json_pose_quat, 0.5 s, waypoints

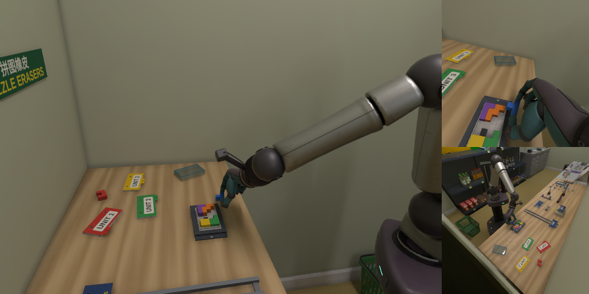R 593 80 48, 39 13 -91, 39 -92 4, 21, tips 16 22 107, 17 70 108, 6 44 64, -10 41 57, -22 41 52. Base. Camera 361 713 512, 32 -85 -41, -93 -37 4
{"arm": {"position": [0.593, 0.080, 0.048], "rotation": [0.023, -0.958, -0.198, -0.208], "gripper": 0.021, "thumb": [0.016, 0.022, 0.107], "index": [0.017, 0.070, 0.108], "middle": [0.006, 0.044, 0.064], "ring": [-0.010, 0.041, 0.057], "little": [-0.022, 0.041, 0.052]}, "base": [0.000, 0.000, 0.000]}

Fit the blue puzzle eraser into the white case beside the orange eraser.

{"arm": {"position": [0.604, 0.112, 0.033], "rotation": [0.043, -0.938, -0.272, -0.211], "gripper": 0.006, "thumb": [0.017, 0.029, 0.104], "index": [0.018, 0.062, 0.105], "middle": [0.006, 0.045, 0.062], "ring": [-0.010, 0.043, 0.056], "little": [-0.022, 0.042, 0.050]}}
